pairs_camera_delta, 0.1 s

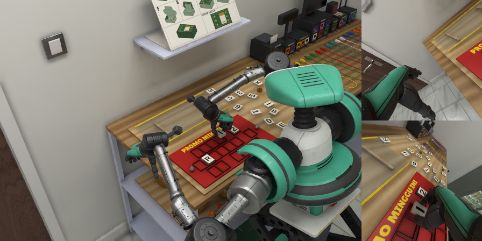R 166 48 1540, 4 79 62, 77 -42 48, 15, tips 15 26 124, 16 68 125, 6 45 63, -10 42 56, -22 42 51. L -122 162 1289, 5 79 61, 64 45 -63, 96, tips 15 12 123, 21 -106 124, 4 -106 125, -13 -107 122, -28 -104 102. Base. Camera 1898, -5 -79 -62

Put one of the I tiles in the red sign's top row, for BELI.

R: position x=+0 y=+5 z=+1 rotation rx=-0.3 ry=+0.1 rz=+0.1 grip=-15 thumb thumb_x=+1 thumb_y=+12 thumb_z=-4 index index_x=+1 index_y=-12 index_z=-4 middle middle_x=+0 middle_y=+0 middle_z=+0 ring ring_x=+0 ring_y=+0 ring_z=+0 little little_x=+1 little_y=-1 little_z=+1 | L: position x=+0 y=+0 z=+0 rotation rx=-0.1 ry=+0.0 rz=+0.0 | base forward=+0 left=+0 turn_left=+0.0
